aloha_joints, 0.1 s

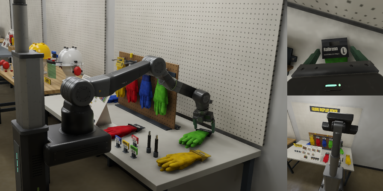R joints -2 85 27 7 50 -22, 869 -22 39, 31 10 -95, 35 -94 2, 103. Torso joints 535. Base. Camera -533 -1320 718, 57 78 -25, 81 -58 4
[-0.028, 1.487, 0.470, 0.116, 0.866, -0.392, 0.93, 0.535, 0.000, 0.000, 0.000]

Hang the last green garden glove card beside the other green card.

[-0.027, 1.519, 0.453, 0.119, 0.849, -0.395, 0.93, 0.535, 0.000, 0.000, 0.000]
